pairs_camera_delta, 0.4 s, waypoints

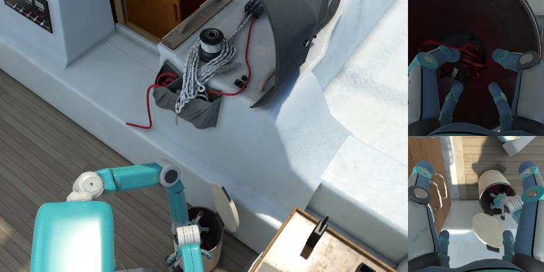R -54 440 1491, -2 57 82, -13 -81 56, 126, tips 0 -73 123, 72 0 123, 0 72 123, -72 0 123. L -22 462 1984, 35 31 88, 92 -30 -26, 59, tips 0 36 123, 36 0 123, 0 -36 123, -36 0 123. Camera 2248, 2 -57 -82

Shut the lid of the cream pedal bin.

R: position x=+0 y=+0 z=+0 | L: position x=+1 y=-44 z=-59 rotation rx=-1.7 ry=+0.3 rz=+2.1 grip=-5 thumb thumb_x=+0 thumb_y=-4 thumb_z=+0 index index_x=-5 index_y=+0 index_z=+0 middle middle_x=+0 middle_y=+5 middle_z=+0 ring ring_x=+5 ring_y=+0 ring_z=+0
